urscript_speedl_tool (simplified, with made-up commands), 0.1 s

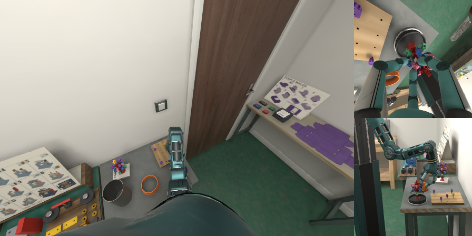R -4 756 331, 16 89 -44, 43 -46 -78, 27, tips 0 -22 153, 18 11 153, -19 11 153. Base. Head 20 47. Camera 880, 0 73 68, 100 0 0

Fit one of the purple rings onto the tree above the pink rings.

speedl(in_tool([-0.006, -0.001, -0.026, 0.00, 0.00, 0.00]), a=5)
rq_move(208)
set_thumb([0.000, 0.000, 0.000])
set_index([0.000, 0.000, 0.000])
set_middle([0.000, 0.000, 0.000])
set_base([0.000, 0.000, 0.00])
set_head([0.00, 0.00])
